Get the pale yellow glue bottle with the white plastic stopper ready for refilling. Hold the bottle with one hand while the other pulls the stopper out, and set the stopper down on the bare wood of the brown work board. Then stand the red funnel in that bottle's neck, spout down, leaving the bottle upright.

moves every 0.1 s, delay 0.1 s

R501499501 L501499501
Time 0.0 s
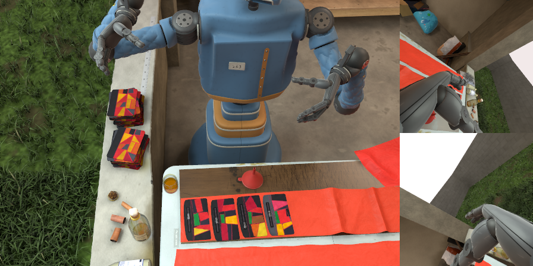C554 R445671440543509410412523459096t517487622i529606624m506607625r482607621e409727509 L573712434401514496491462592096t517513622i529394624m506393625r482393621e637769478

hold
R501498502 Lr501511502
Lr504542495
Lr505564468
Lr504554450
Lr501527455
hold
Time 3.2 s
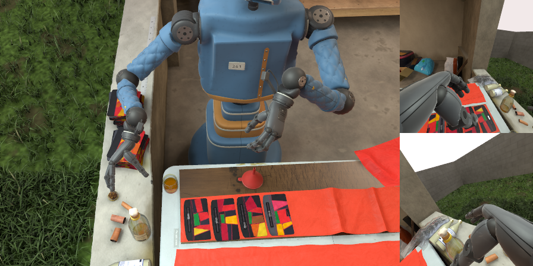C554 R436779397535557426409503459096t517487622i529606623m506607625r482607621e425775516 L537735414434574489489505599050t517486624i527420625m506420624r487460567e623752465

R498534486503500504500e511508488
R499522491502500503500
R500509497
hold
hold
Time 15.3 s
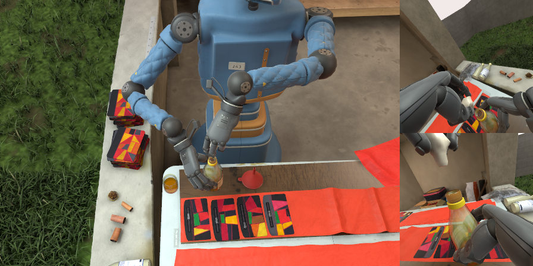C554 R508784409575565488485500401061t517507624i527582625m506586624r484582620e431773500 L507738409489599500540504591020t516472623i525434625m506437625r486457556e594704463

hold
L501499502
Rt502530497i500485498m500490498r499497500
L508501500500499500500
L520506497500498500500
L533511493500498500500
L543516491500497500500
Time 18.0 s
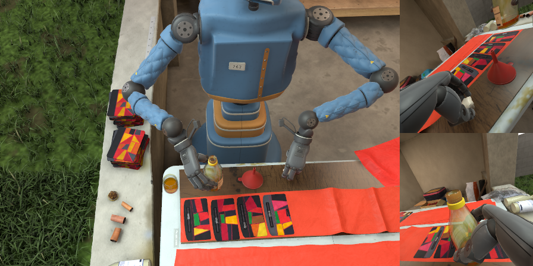C554 R508783409575565488485500401061t517507625i527582625m506586624r484583621e431773500 L579812428490599498524505597025t516475624i525432625m506435625r486457556e661742480

Ri500485498r499497500 L500503501
Ri500485498r499497500
Ri500485498r499497500
Ri500485499r499497500 Lm500500499
Ri500485499r499497500 Lt501500499
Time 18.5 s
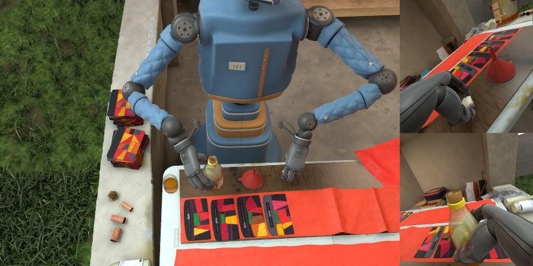C554 R508784409575565488485500401061t517507625i527583625m506586624r484583621e431773500 L579813428490600498524504597025t516475623i525431625m506435625r486457556e660742480

Ri500485499r499497500
Ri500484498r499497500
Ri500484498r499497500 L499498500t500498500i500503499r500503511
Rt504530497i500484498r499497500 Lt501489498i499508498m500505498r500503509
Ri500485498r499497500 Lt502478494i499513496m500510496r500501505
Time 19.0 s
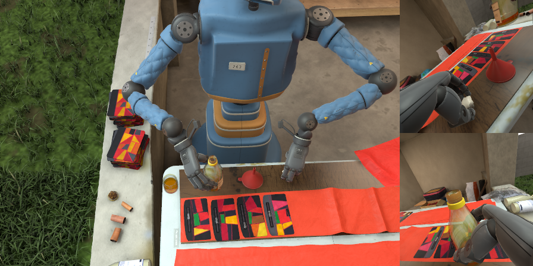C554 R508784409575565488485500401061t517507625i527583625m506586624r484583621e431773500 L579813427490600498524505597024t517474623i525432625m506435624r487459561e660742479

Ri500485498r499497500 Lt503472491i499515496m500513495r500500497
Ri500484498r499497500 Lt503476492i499513496m500510496r500500497
Rt502530496i500484498r499497500 Lt502483495i499509497m500507497r500500499
Ri500484498r499497500 L501500501t501495498i500503499m500503499r500500501
Ri500484498r499497500 Lt501500500i500501500m500501500r500500502
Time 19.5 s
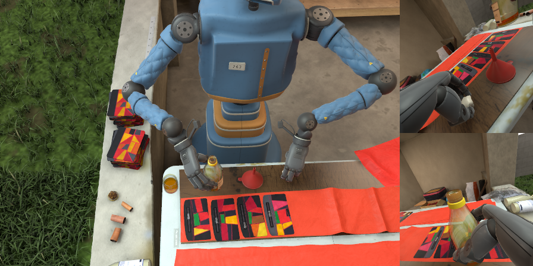C554 R508784409575565488484500401061t518507625i527583625m506586624r484582621e431773500 L579813427490600498524505597020t517471623i525434624m506437623r487460562e660742479

Ri500484498r499497500 L500500501t500501500i500499500m500499500r500500502
Ri500484498r499497500 Lt500501500i500499500
Ri500484498r499497500 Lt500501500i500498500m500498500
Ri500484498r499497500 Lt500504500i501495500m500494500
Ri500484498r499497500 Lt500508500i501493500m500490500r500500502
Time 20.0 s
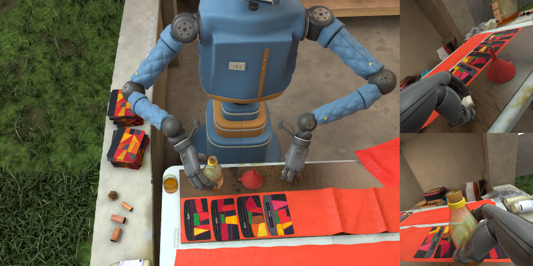C554 R508784409575565488484500401060t517507625i527583625m506586624r484582621e431773500 L579814427490600498524505597025t517474623i525432624m506435624r487459564e660743479

Ri500484498r499497500 Lt500507500
Ri500484498r499497500 Lt500504501m500495501r500500502
Ri500484498r499497500 L500497501t500502501i500498501m500497501
Ri500484498r499497500 L500491501t500507501i501493501m500493501r500500501
Ri500484498r498497500 L501484501t500510500i501490500m500490500
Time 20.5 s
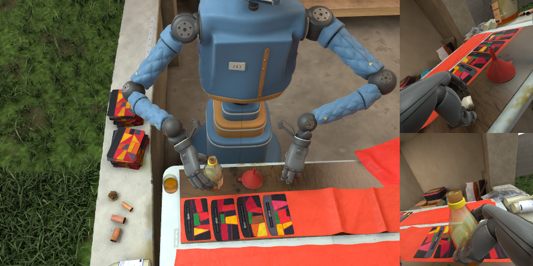C554 R508784409575565488485500401060t517507625i527583625m506586624r484582621e431773500 L579813427490600498524504597041t517482624i526425625m506425625r487460566e660742479

Ri500484498r498497500 L501477501500500501500
Ri500484498r498497500 L500474501500499502500
Ri500484498r498497500 L498475501502497506500
Rt502530496i500484498r498497500 L498477500503495510500e505491503
Ri500485498r498497500 L497480500504494512500
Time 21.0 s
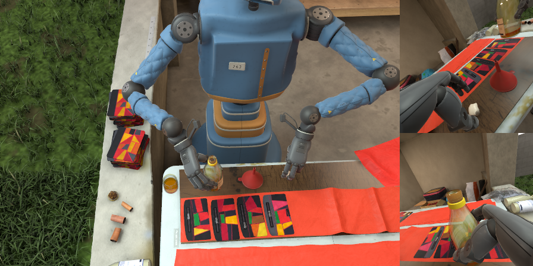C554 R508784409575565488485500401060t517507625i527583625m506586624r484582621e431773500 L578801427484599499521504598059t517491624i527415625m506415624r487460566e663736481

Ri500485498r498497500 L497484500504494512500
Ri500485498r498497500 L498487500503494510500
Ri500484498r498497500 L498490500503496508500
Ri500484498r498497500 L499494500502498505500
Ri500484498r498497500
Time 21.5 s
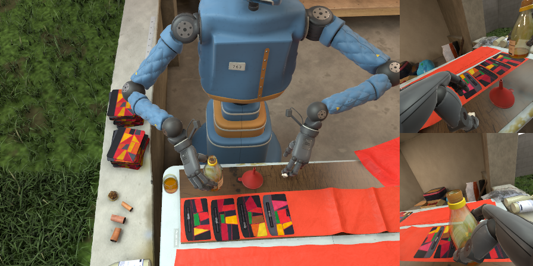C554 R508784409575565488485500401060t517507625i527583625m506586624r484583621e431773500 L576794427465594503511501599060t517491624i527415625m506415624r487460566e666736483

Ri500485498r498497500
Ri500485498r498497500
Ri500485498r498497500
Ri500484499r498497499 Lt500503500i500497501m500505499
Ri500484499r498497499 Lt500509500i501490501m500521490
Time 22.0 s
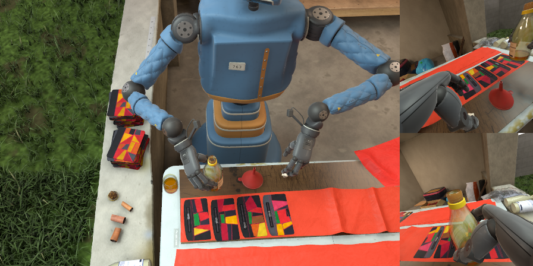C554 R508784409575565488485500401060t517507625i527583625m506586624r484583621e431773500 L576794427465594503510500599060t517491624i527415625m506415624r487460566e666736483

Ri500484499r498497500 Lt500516500i501484500m500534473
Ri500484498r498497500 Lt501518498i502484498m500534458
Ri500484498r498497500 Lt500514498i501489498m500521465
Ri500484498r498497500
Ri500485498r498497500 Lt500503499m500503493
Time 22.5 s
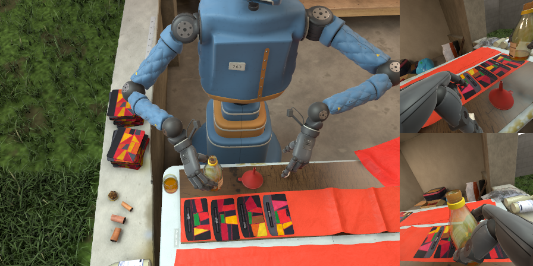C554 R508784409575565488485500401060t517507625i527583625m506586624r484583621e431773500 L576794427465594503510500599070t517512622i529396624m506455582r487460566e666736483

Ri500485498r498497500 Lm500501494
Ri500485498r498497500 L499498501t500498501i499507502
Ri500485498r498497500 L496500501501498504500t500492502i499513502
Ri500485498r498497500 L493501500502495509500t500487502i498515501
Ri500485498r498497500 L491502499504493512500t500484501i499511500
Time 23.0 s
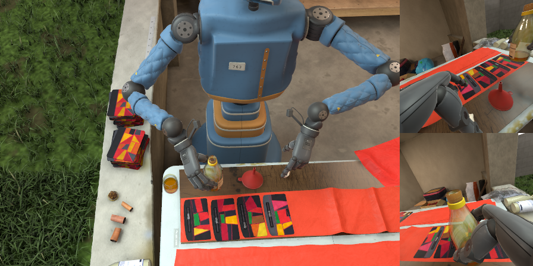C554 R508784409575565488485500401060t517507625i527583625m506586624r484583621e431773500 L575794427461592504508500600062t517509623i528404626m506457575r487460566e666738484

Ri500485498r498497500 L489503499505492514500t500488500i499509499
Ri500485498r498497500 L486504499505492516500t500490500i499510500
Ri501485498r498497500 L487504498505492516500t500489500i499511500
Ri501485499r498497500 L487504499505492516500t500487500i499512500e496516502
Ri501485499r498497500 L487504499504492516500i499511500e495517503
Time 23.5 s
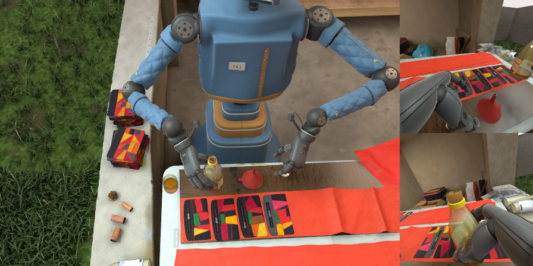C554 R508784409575565488484500401060t517507625i527583624m506586624r484583621e431773500 L567796425436577504494490599034t517489624i526421625m506457575r487460566e665747485

Ri501485499r498497500 L486504499505491516500t500492500i500505500
Ri501484498r498497500 L486504499505492516500t500502500
Ri501484498r498497500 L489504500504493513500t500494499i499511498m500500499r500500499
Ri501484498r498497500 L492503500503494510500t500500499i500502500m500499500r500500501
Ri501484498r498497500 Lt500495500
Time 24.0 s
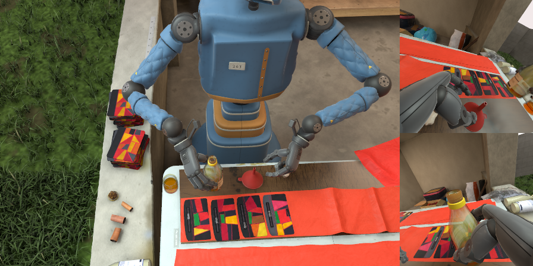C554 R508784409575565488485500401060t517508625i527583625m506586624r484583621e431773500 L559798424417556500484478596020t517481623i525433624m506457574r487459566e662758488

Ri501484498r498497500 L499499501t501489498i500507498m500500499r500500499
Ri501485498m500489497r498497500 Lt500498500i500498500m500500501r500501500
Ri501485498r498497500 Lr500501500
Ri501485498r498497500 L498501501t499502501i500497501m500500501r500500501
Rt502530497i501485499m500489498r498497500 L487512501500500501500t500499500i500502500
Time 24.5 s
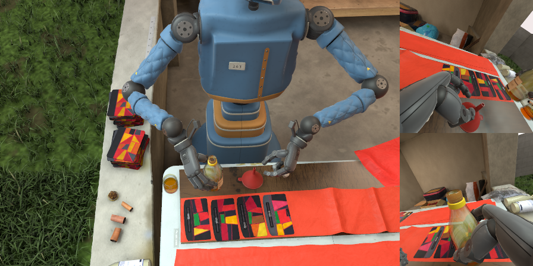C554 R508784409575565488485500401060t517508625i527583624m506586624r484583621e431773500 L558798424416554499483477596016t517476623i525431625m506456575r487460567e661759488

Ri501485499r498497500 L477522501t500493499i499509498m500500497r500499498
Ri501485499r498496500 L478519501t500499500i500501500m500500499r500499500
Ri501484498r498497500 L485510501t501494499i500505499m500500499r500500499e486509493
Ri501484498r498497500 L493503501t500502501i500496501m500500501r500500501
Ri501484498r498497500 Lm500500501
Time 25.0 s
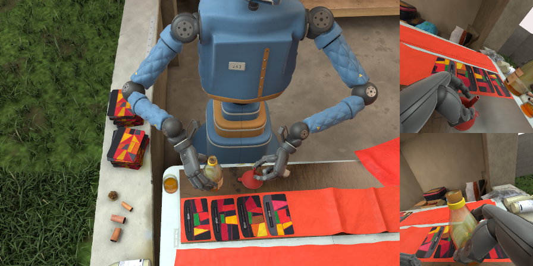C554 R508784409575565488485500401061t517507625i527583625m506586624r484583621e431773500 L549807424415553499484476596009t517472623i525437624m506456574r487459566e653766486

Ri501485498r498497500
Ri501485498r498497500 L501499501t500499501i500501501
Ri501485498r498497500 Lt500495500i500504500
Ri501485498r498497500
Ri501485499r498497500 Lt500494500i500506500
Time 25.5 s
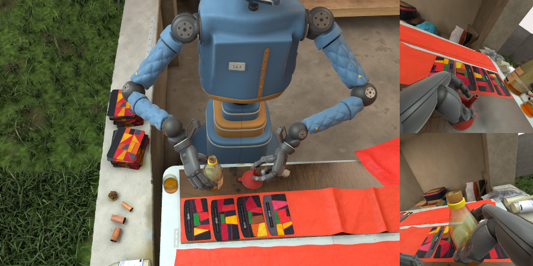C554 R508783409575565488484500401061t517507625i527583624m506586624r484583621e431773500 L549807424415553499484476596009t517471624i525436625m506456575r487459567e653766486

Ri501485499r498497500 Lt500495500
Ri501485499r498497500 Lt500496500i500504500
Ri501484498r498496500 Lt500500499i500504500
Ri501484498r498496500 Lt500496498i499505498
Ri501484498r498496500 Lt500492498i499509497m500500497r500500497
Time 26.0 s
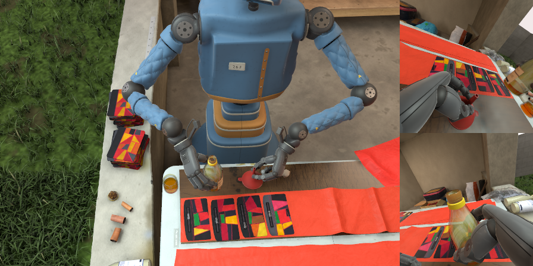C554 R508784409575565488484500401061t517507625i527583625m506586624r484583621e431773500 L549807424415553499484476596003t517468624i525441626m506456575r487459567e653766486

Ri501485498r498497500 Lt501490497
Ri501485498r498497500 Lm500500497
Ri501485498r498497500 Lt502494498i500506498m500500497r500500497
Ri501485498r498497500 Lm500500497r500500497
Ri501485498r498497500 Lm500500497
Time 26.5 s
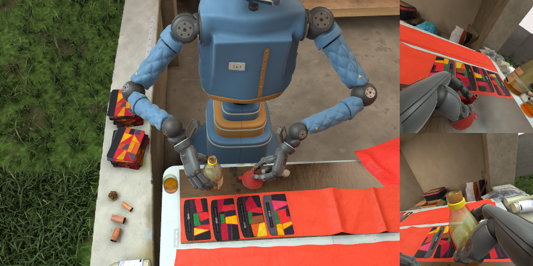C554 R508784409575565488484500401061t517507625i527583624m506586624r484583621e431773500 L549807424415553499484476596000t516466623i525442625m506456571r487459563e653766486

Ri501485498r498497500 Lm500500497r500500497
Ri501485499r498497500
Ri501485499r498497500 Lm500500497r500499497
Ri501485499r498497500 L500497501
Rt503530496i501485498r498496500 L500491501498500499500
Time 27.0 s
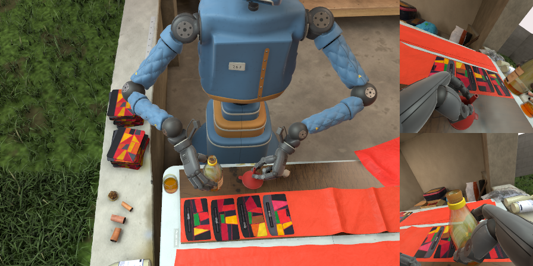C554 R508784409575565488484500401061t517508625i527583625m506586624r484583621e431773500 L549807424415553499484476596001t517466623i524442625m506456566r487459559e653766486

Ri501485498r498496500 L500484501495500497500
Ri501485498r498496499 L498478501491500496500
Ri501485498r498497499 L496476501487500495500
Ri501485499r498497500 L493477501485500494500
Ri501485499r498497500 L491480500483500493500
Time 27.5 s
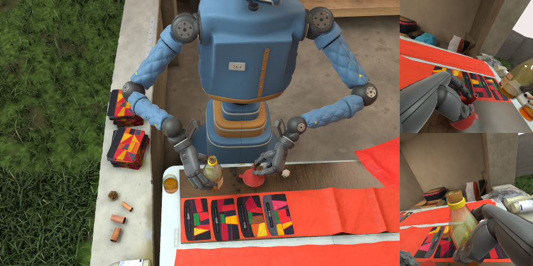C554 R508784409575565488485500401060t517508625i527583624m506586624r484583620e431773500 L548798424419558489482493598000t516466623i524442625m506456565r487458558e653766485

Ri501485499r498497500 L491482499483500493500e490504496
Ri501484498r498496500 L491483499483500493500e490503496
Ri501484498r498496500 L491483500483500493500e489505496
Ri501484498r498497500 L490484500483500493500e489506497
Ri501485498r498497500 L491484499483500493500e489505497
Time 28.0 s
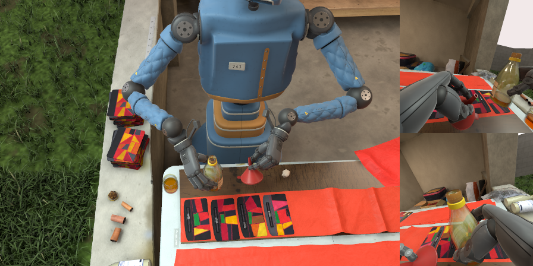C554 R508784409575565488485500401060t517508625i527583624m506586624r484583621e431773500 L543788422428562469484528595000t516466623i524442625m506456565r487458558e647769484

Ri501485498r498497500 L491484500483500493500e489504496
Ri501485498r498497500 L491484500483500493500e490503496
Ri501485499r498497500 L490483499482500493500e489503496
Ri501485499r498497500 L491484499482500493500e490502496
Ri501485499r498497500 L491485500483501493500e491502496
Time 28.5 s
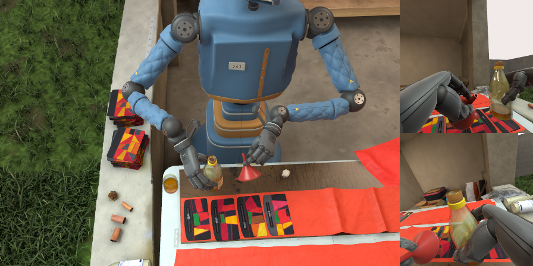C554 R508784409575565488485500401060t517508625i527583624m506586624r484583621e431773500 L537780420436558449490560580000t516466623i524442625m506456565r487458558e642771482

Ri501484498r498496500 L491484499483500494500e491501495
Ri501484498r498496500 L491484499483500494500
Ri501484498r498496500 L491485499483500493500
Ri501485498r498497500 L491485499483500493500
Ri501485498r498497500 L492485499483500493500
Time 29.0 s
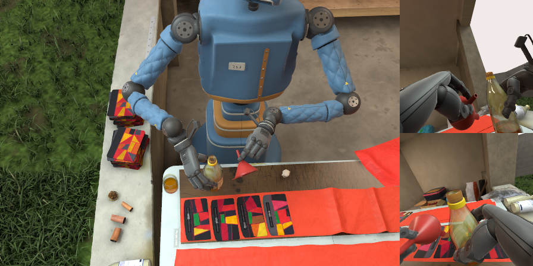C554 R508784409575565488484500401060t517508625i527583624m506586624r484583621e431773500 L532772419443546432500583556000t517466623i524442625m506456565r487458558e636771479

Ri501485499r498497500 L492486499483500493500e492495493
Ri501485499r498497500 L491486499483501493500
Ri501485499r498497500 L491485498483501493500
Ri501484498r498496500 L491486498483500493500
Ri501484498r498496500 L492486499483500494500
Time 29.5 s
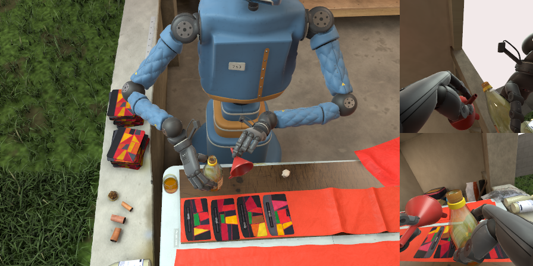C554 R508784409575565488484500401060t517508625i527583625m506586624r484583621e431773500 L527763417448528420513596526000t517466623i524442625m506456565r487458558e632769476

Ri501484498r498496500 L492486499483500493500e492492492
Ri501485498r498497500 L491486498483500493500e492489491
Ri501485498r497497500 L491487498483500493500e491490491
Ri501485498r497497500 L492487498483501493500
Ri501485499r497497500 L492487498483501493500
